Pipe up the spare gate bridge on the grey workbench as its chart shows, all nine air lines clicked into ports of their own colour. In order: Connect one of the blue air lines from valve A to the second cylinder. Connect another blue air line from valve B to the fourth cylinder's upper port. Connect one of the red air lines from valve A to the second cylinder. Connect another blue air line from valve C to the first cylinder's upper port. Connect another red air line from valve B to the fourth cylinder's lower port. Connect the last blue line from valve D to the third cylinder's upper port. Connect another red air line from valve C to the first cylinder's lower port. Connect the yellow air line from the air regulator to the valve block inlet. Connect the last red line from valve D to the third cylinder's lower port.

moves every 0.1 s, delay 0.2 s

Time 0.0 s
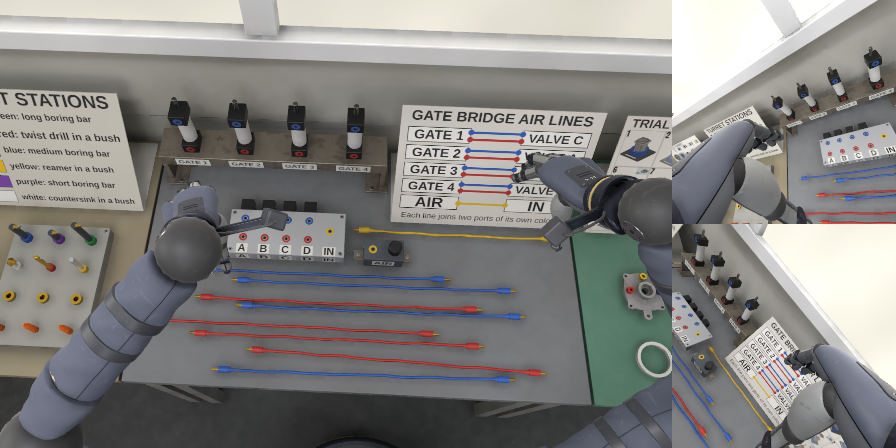C567 R573683334500600500469500595096t515488623i521606624m504606625r487607622l472604602e627687271 L453690327500600500531500405096t515512623i521394624m504394625r487393622l472396602e409677252

hold
R500498500 L500498500
R500492500e500492500 L500492500e500492500
R500483500e500483500 L500484500e500483500
R500477499e500478500 L500477499e500478500
R500473499e498476501 L500473499e502477500
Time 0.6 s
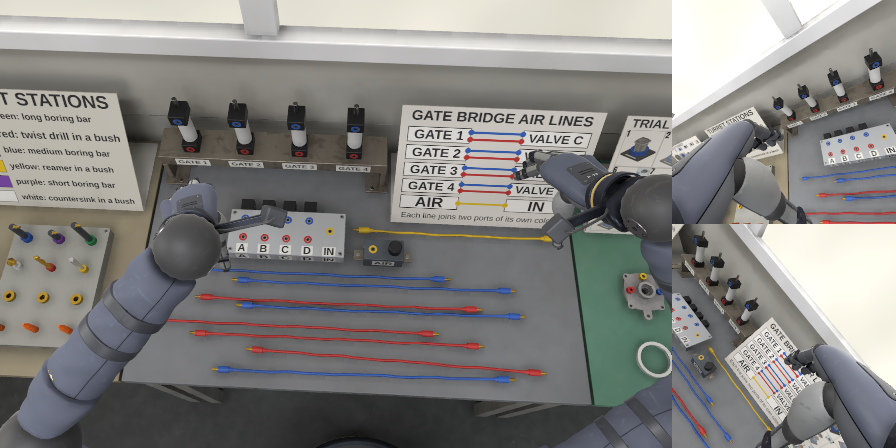C567 R573680334500600500469500595096t515488623i521606624m504606625r487607622l472604602e627686271 L453688328500600500531500405096t515512623i521394624m504394625r487393622l472396602e409676252

R500476499e499477501 L500476500e502478500
R500479500e500479500 L500479500e500479500
R500480501e500479500 L500480500e499479500
R499479500e500479500 L500479500e500479500
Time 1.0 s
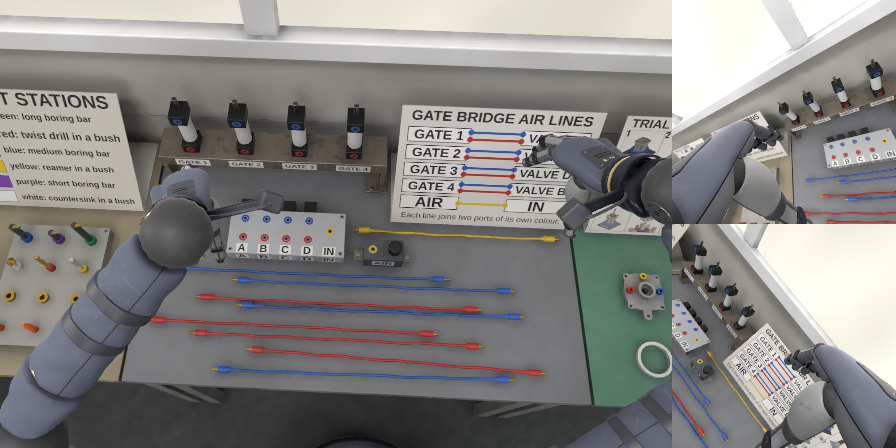C567 R573670333500600500469500595096t515488623i521606624m504606625r487607622l472604602e626676272 L453677327500600500531500405096t515512623i521394624m504394625r487393622l472396602e410666252

R499480499e500480500 L500480499e500480500
R500481499e501481500 L500481499e499481500
R500486500e503484499 L500486500e497483500
R500494500 L500494500
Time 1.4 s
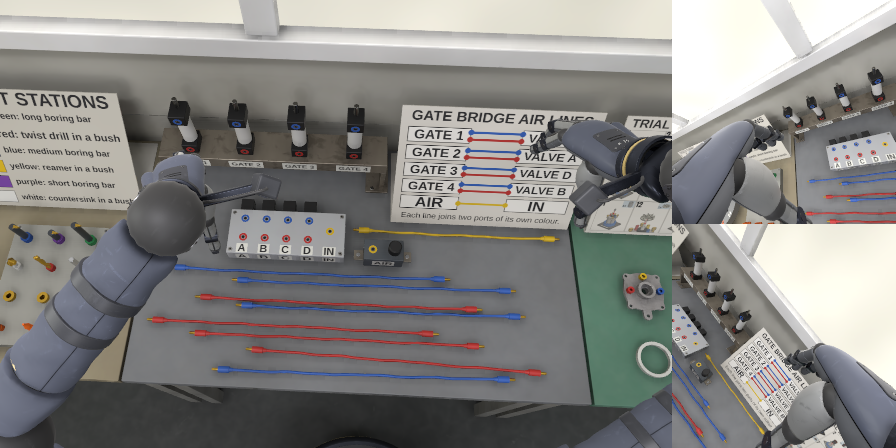C567 R573661334500600500469500595096t515488623i521606624m504606625r487607622l472604602e626667272 L453668327500600500531500405096t515512623i521394624m504394625r487393622l472396602e410657252

hold
hold
hold
hold
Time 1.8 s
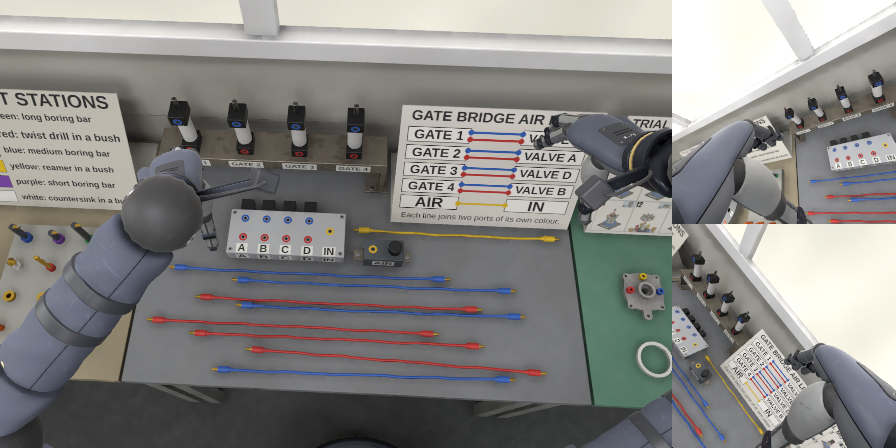C567 R573658334500600500469500595096t515488623i521606624m504606625r487607622l472604602e627663271 L453666327500600500531500405096t515512623i521394624m504394625r487393622l472396602e409652252

hold
B500500508
R500499500 B500500522
R498499501 L498500500 B500500538
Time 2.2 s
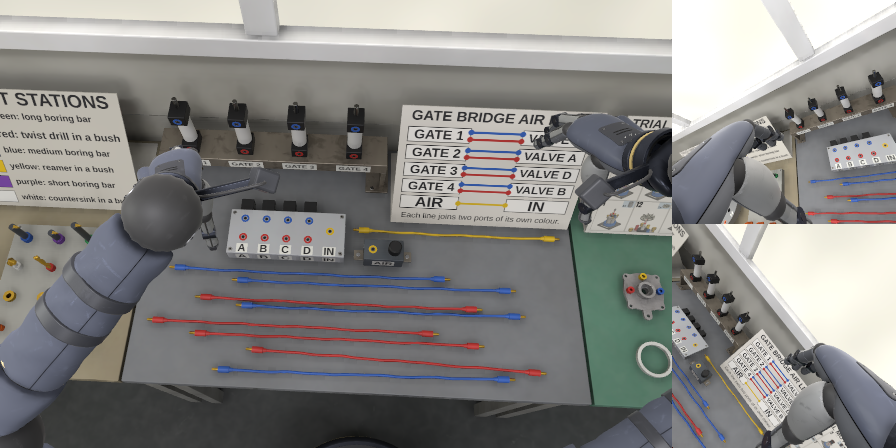C567 R573658334500600500469500595096t515488623i521606624m504606625r487607622l472604602e627663271 L453665327500600500531500405096t515512623i521394624m504394625r487393622l472396602e409652252

L496500500 B500500552
L495500499 B500500562
R497499499 B500500568
B500500569
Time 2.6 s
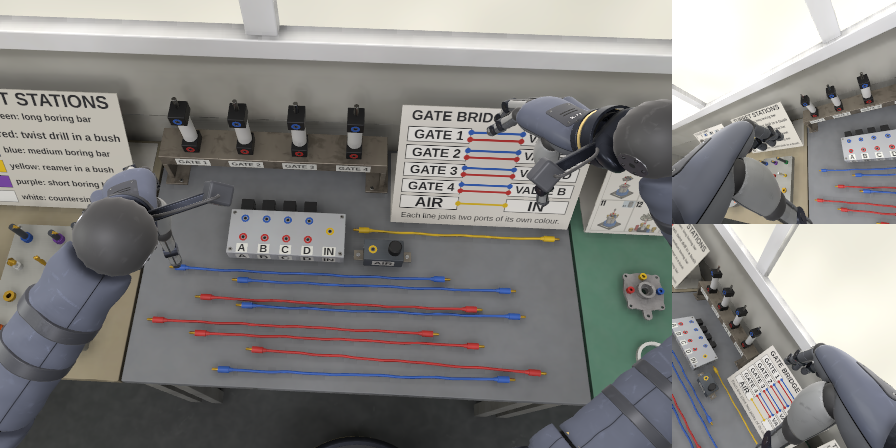C567 R556658340500600500457500590096t515488623i521606624m504606625r487607622l472604602e618662283 L437665319500600500543500410096t515512623i521394624m504394625r487393622l472396602e404652241

B500500566
R501500500 B500500558
B500500547
R502500500 B500500533
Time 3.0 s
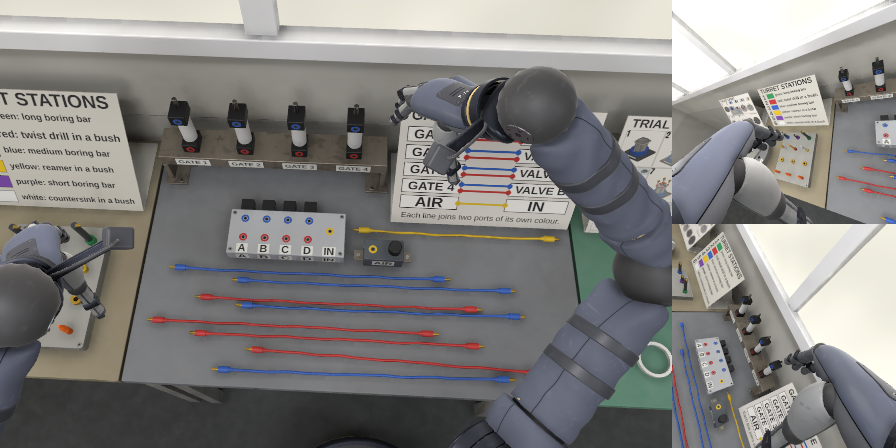C567 R525658346500600500440500580096t515488623i521606624m504606625r487607622l472604602e598662303 L413665300500600500560500420096t515512623i521394624m504394625r487393622l472396602e397652217

B500500518
R503500500 L503499501 B504500505
L503499502 B516500499
R501501502 B531500498
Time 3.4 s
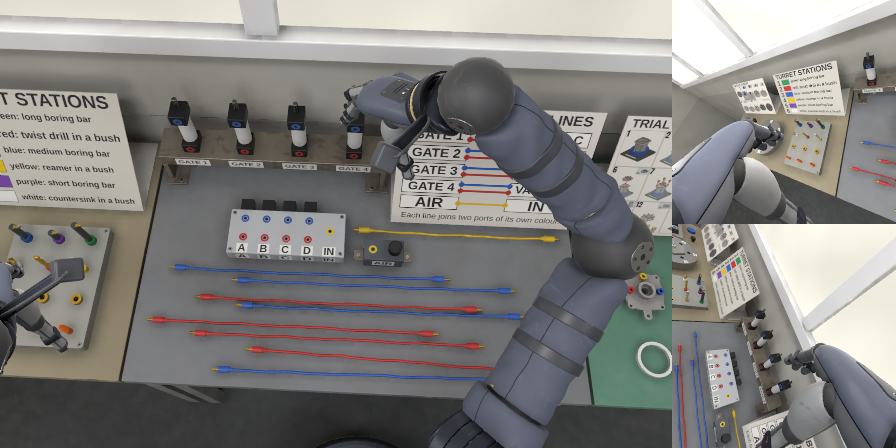C567 R512658346500600500433500574096t515488623i521606624m504606625r487607622l472604602e587662311 L404665291500600500567500426096t515512623i521394624m504394625r487393622l472396602e396652205

B544500499
B552500500
B556500500
B555500500
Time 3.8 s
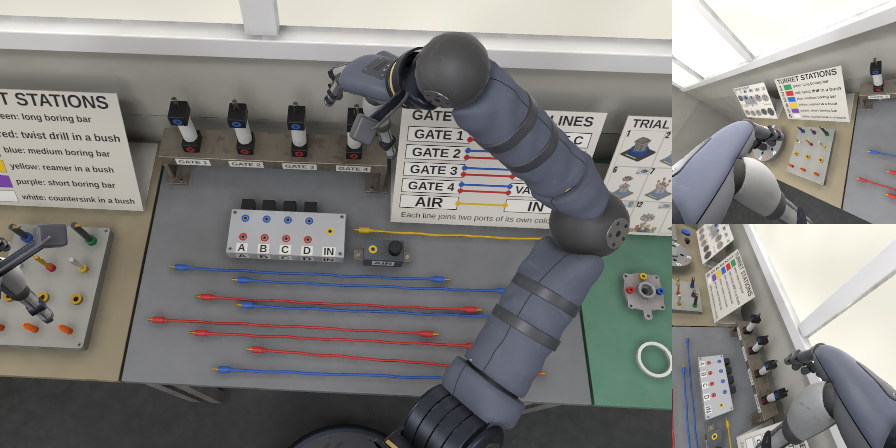C567 R504658357500600500433500575096t515488623i521606624m504606625r487607622l472604602e579663320 L396665303500600500567500425096t515512623i521394624m504394625r487393622l472396602e388652214

B550500500
B540500500
B526500500
hold
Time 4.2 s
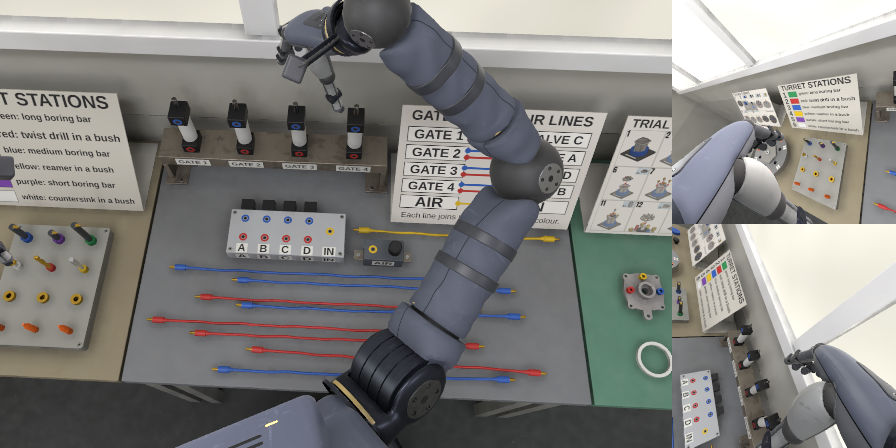C567 R487658375500600500433500574096t515488623i521606624m504606625r487607622l472604602e563663338 L380666321500600500567500425096t515512623i521394624m504394625r487393622l472396602e372652232

B501500494
B499500484
B500500471
R501501503 L501501503 B500500461
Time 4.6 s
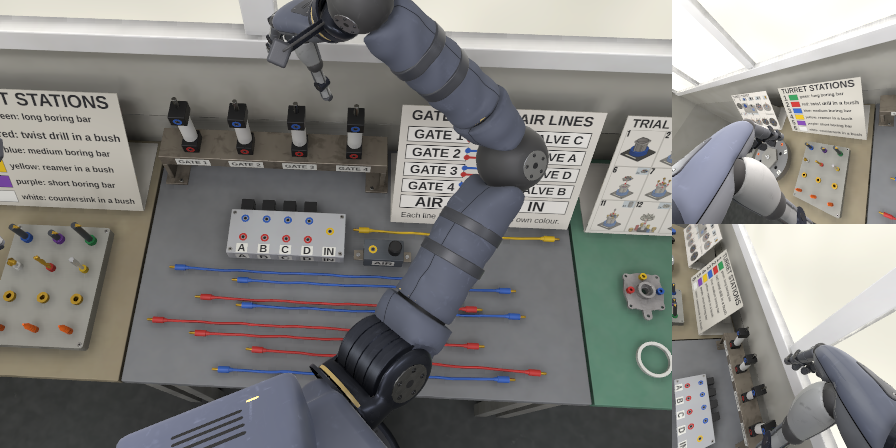C567 R486658378500600500434500575096t515488623i521606624m504606625r487607622l472604602e559662342 L378665325500600500566500425096t515512623i521394624m504394625r487393622l472396602e368652237

B500500451
R501501502 L501501503 B500500442
B500500435
B500500429
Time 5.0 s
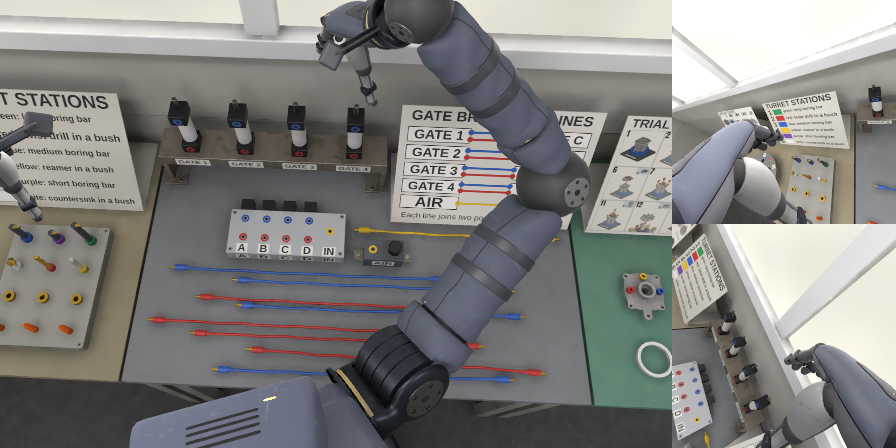C567 R505658377500600500444500583096t515488623i521606624m504606625r487607622l472604602e572663333 L391666338500600500556500417096t515512623i521394624m504394625r487393622l472396602e370652250

R502499498 B500500425
B500500423
B500500422
L500500500 B500500423
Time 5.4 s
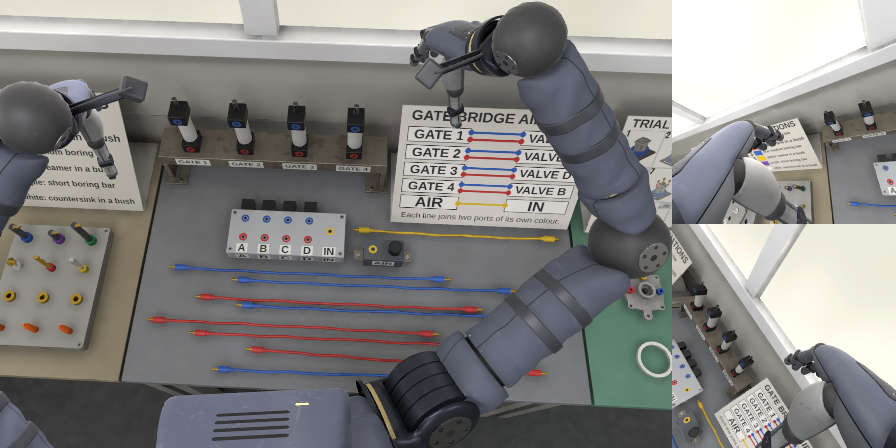C567 R538658368500600500464500593096t515488623i521606624m504606625r487607622l472604602e592663312 L418665355500600500536500407096t515512623i521394624m504394625r487393622l472396602e377652275

B500500426
B500500431
B500500437
B500500445
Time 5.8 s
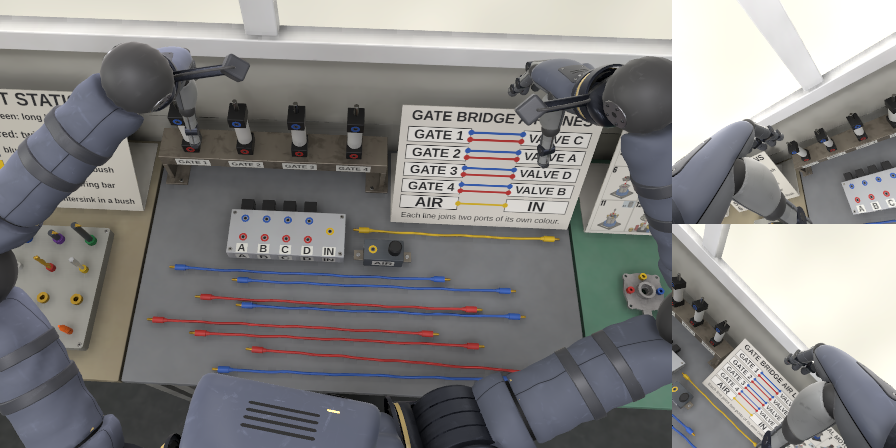C567 R569658352500600500486500599096t515488623i521606624m504606625r487607622l472604602e609663285 L449665368500600500514500401096t515512623i521394624m504394625r487393622l472396602e391652298

R498500501 L498500500 B500500455
B500500465
B500500476
R498499500 L498500500 B500500487
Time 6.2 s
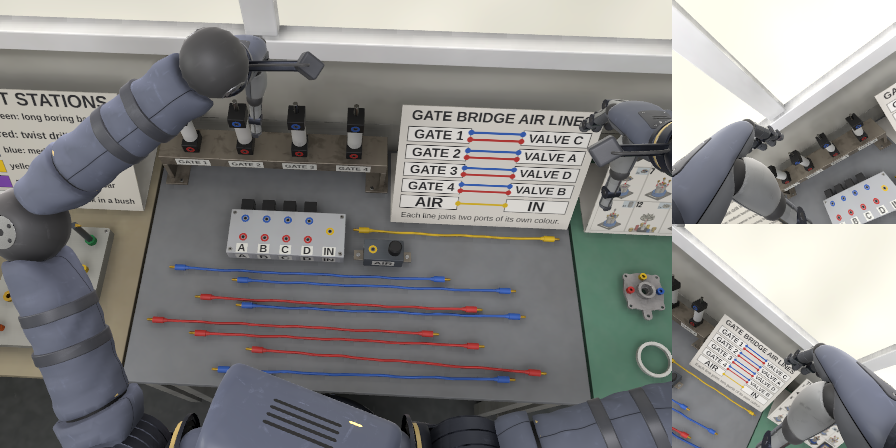C567 R587658338500600500502500600096t515488623i521606624m504606625r487607622l472604602e616663264 L471665372500600500498500400096t515512623i521394624m504394625r487393622l472396602e404652314

R497499501 L497500500
hold
hold
R500500500
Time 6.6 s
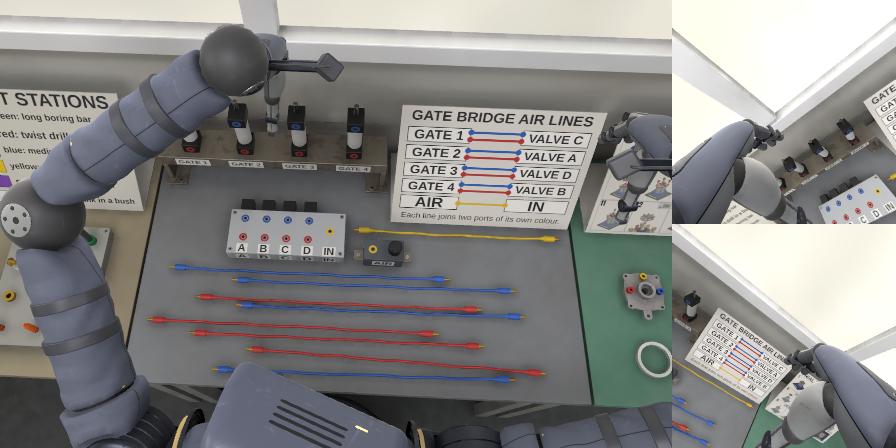C567 R590658334500600500505500600096t515488623i521606624m504606625r487607622l472604602e618663257 L476665372500600500495500400096t515512623i521394624m504394625r487393622l472396602e408652317

hold
hold
hold
hold
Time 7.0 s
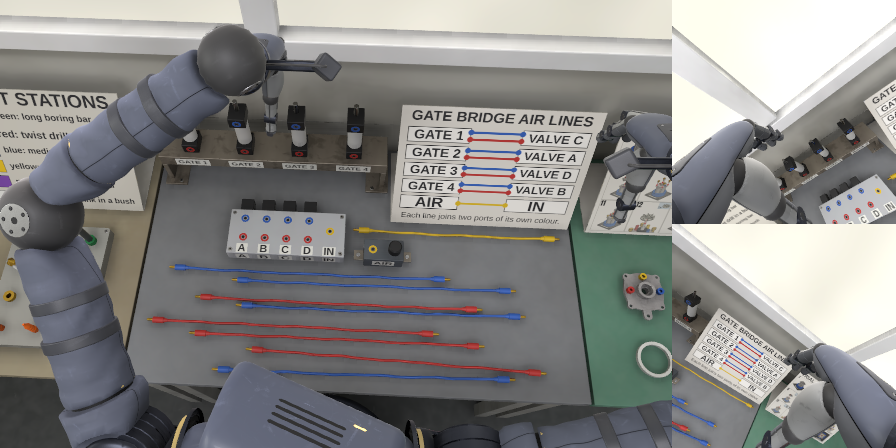C567 R590658335500600500505500600096t515488623i521606624m504606625r487607622l472604602e618662258 L475665372500600500495500400096t515512623i521394624m504394625r487393622l472396602e408652317

hold
Li499500500m500507500r500502500
Li497500500m500533494r500520501l501508504
Li495500500m501555473r501552487l503537506
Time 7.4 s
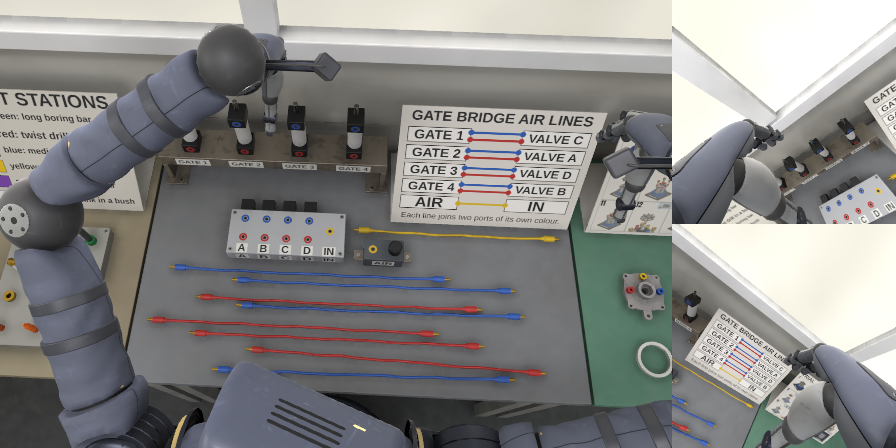C567 R590658335500600500505500600096t515488623i521606624m504606625r487607622l472604602e618662258 L475665372500600500495500400096t515512623i521394624m504394625r487393622l472396602e408652317

Li495500500m502550457r502562457l507561486
Lm502527461r502541447l506553460
Ll505526456
Lm500502493r501501488l501504474
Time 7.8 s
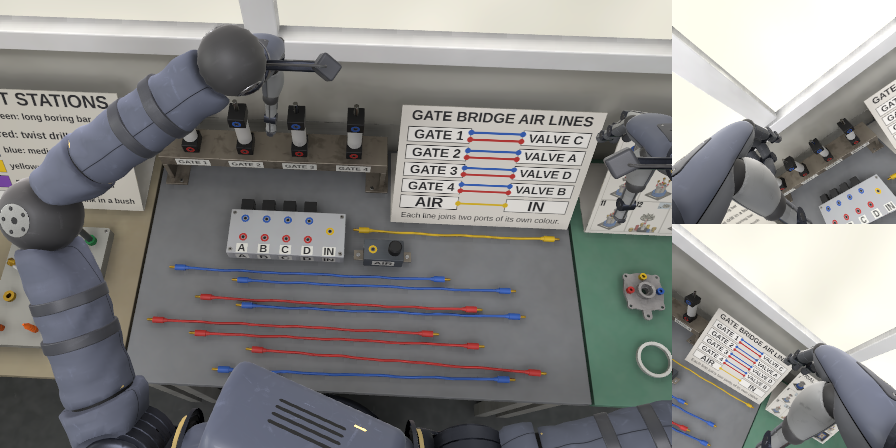C567 R590658335500600500505500600096t515488623i521606624m504606625r487607622l472604602e618662258 L475665372500600500495500400073t515512623i516395624m505453591r489456594l476449600e408652317

Lm500501495r500500498
Lr500500498
Lm500500497r500500498l500500498
Lr500500498
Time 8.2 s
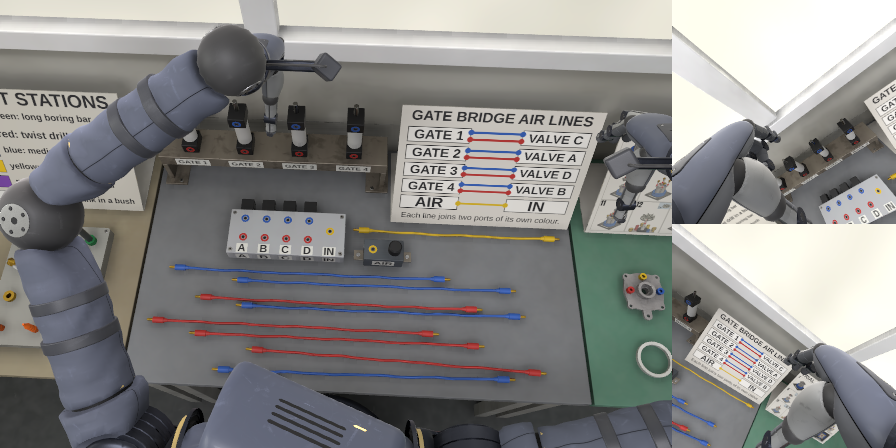C567 R590658335500600500505500600096t515488623i521606624m504606625r487607622l472604602e618662258 L475665372500600500495500400072t515512623i515395624m506457576r490460570l479461563e408652317

Lr500500498l500500498
Ll500500498
Ri499500500m500490500r500497501
Ri497500500m500466493r500476499l501488505
Ri495500500m501445471r501442481l505457504
Ri495500500m502451457r502440455l507438480
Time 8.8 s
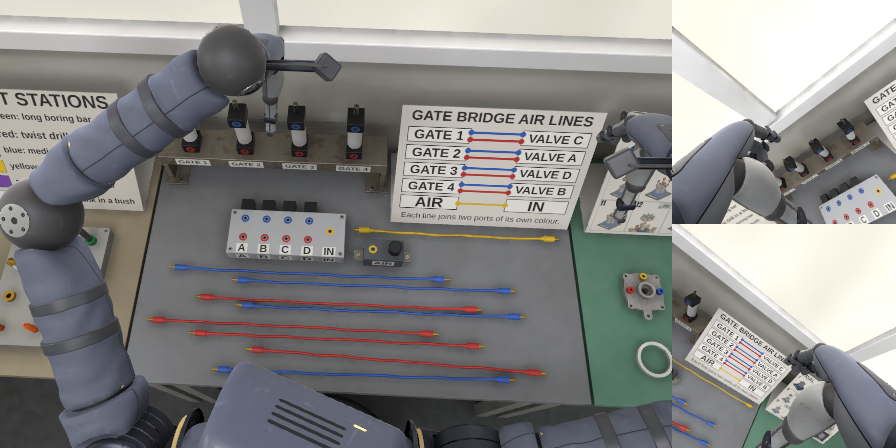C567 R590658335500600500505500600096t515488623i521606624m504600625r487604622l472604602e618662258 L475665372500600500495500400072t515512623i515395624m506456575r490460566l479461560e408652317

Rm502474462r503463450l505451456
Rm501493480l503479458
Rm500498493
Rm500500495l500501492
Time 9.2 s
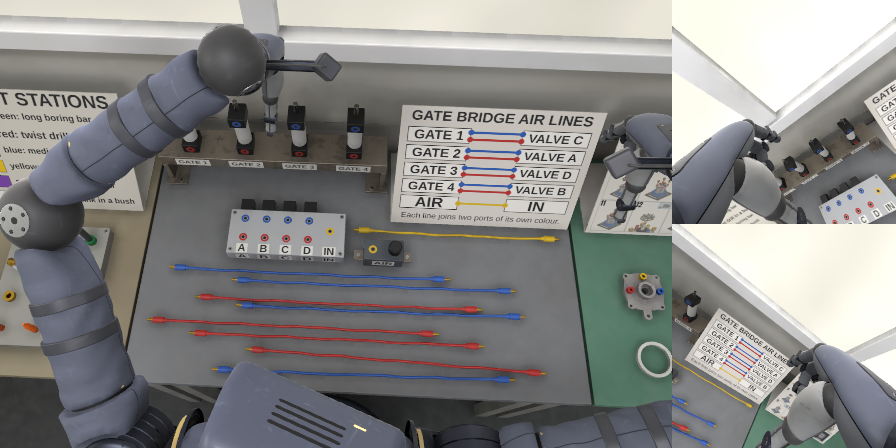C567 R590658335500600500505500600072t515488623i515605624m506544581r490540575l479538574e618662258 L475665372500600500495500400072t515512623i515395624m506456575r490460566l479461560e408652317

Rm500500496r500500498l500501497
Rr500500498l500500498
Rr500501497l500500499
Rr500500498
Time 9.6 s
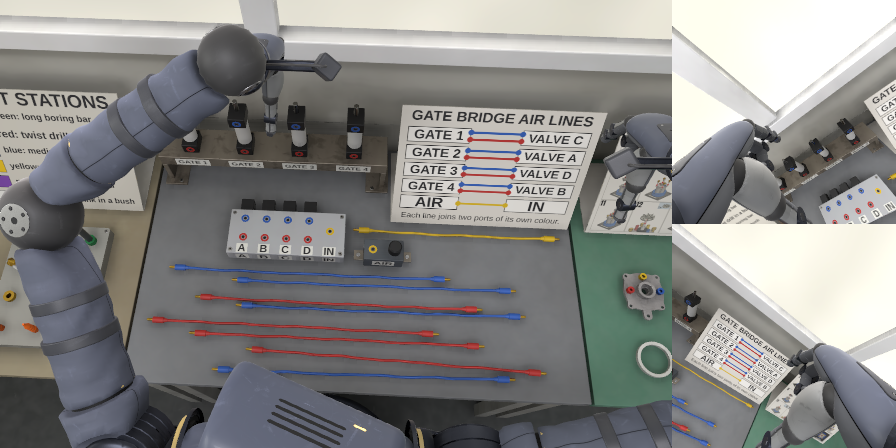C567 R590658335500600500505500600072t515488623i515605624m506544575r490540568l479539561e618662258 L475665372500600500495500400072t515512623i515395624m506456575r490460566l479461560e408652317

Rr500500499
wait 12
L501500501501501500500
L503499502502502499500
L505499504503502498500
L507498506505504497500
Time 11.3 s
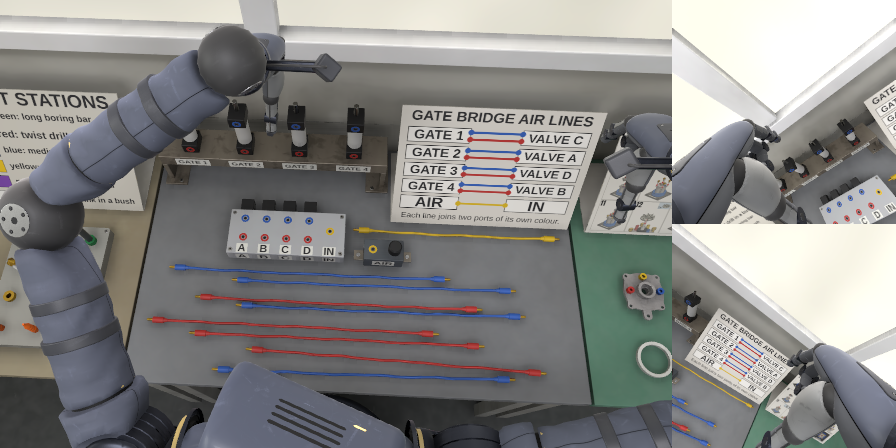C567 R590658335500600500505500600072t515488623i515605624m506544574r490540567l478539560e618662258 L476665372500600501494501400072t515512623i515395624m506456575r490460566l479461560e408652317

L510497508507506495500
L512496509509507495500
L514495510511508494500
L516492511513509494500
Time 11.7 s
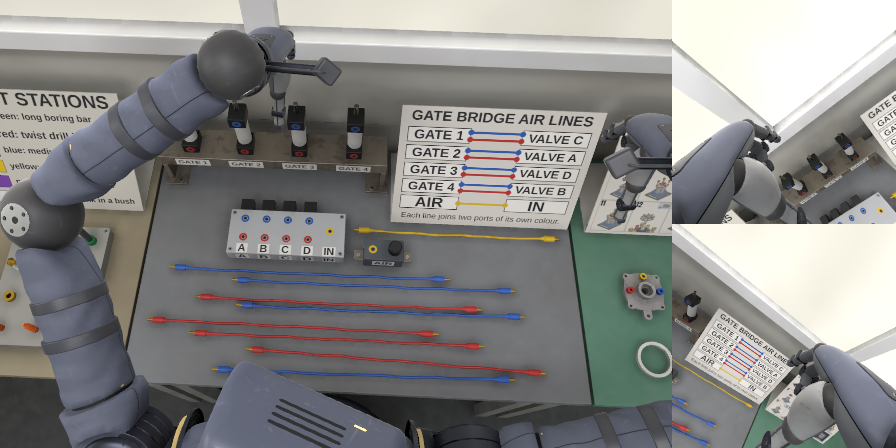C567 R590658335500600500505500600072t515488623i515605624m506544574r490540567l478539560e618662258 L480664376506599509487510401072t515512623i515395624m506456575r490460566l479461560e407654318

L517489511515510493500
L517487511517512493500e492508501
L516484510519513494500e490508500
L515480510522513495500e491509501
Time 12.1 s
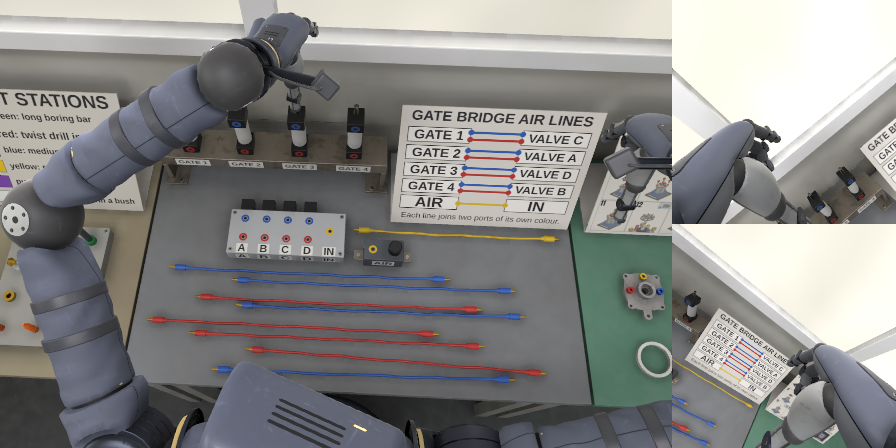C567 R590658335500600500505500600072t515488623i515605624m506544574r490540567l478539560e618662258 L487660381517595528475531408072t515512623i515395624m506456575r490460566l479461560e405657319

L513477509526513497500e489511501
L511474507530513499500e489511501
L507471505533513502500e488511500
L504470502537513506500e487511499
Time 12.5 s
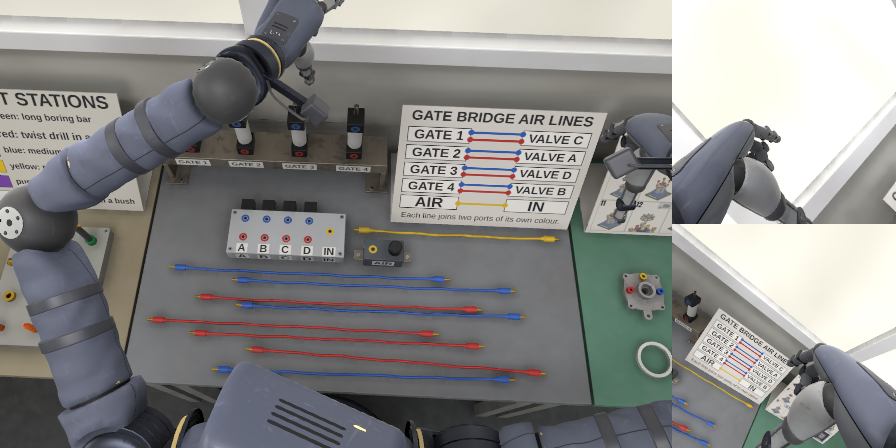C567 R590658335500600500505500600072t515488623i515605624m506544574r490540567l478539560e618662258 L494650387530579554461562432072t515512623i515395624m506456575r490460566l479461560e401661319

L502471498541512510500e485510497
L501475493543511514500e485509496
L501481487545510517500e485510496
L502489482545509520500e485510496
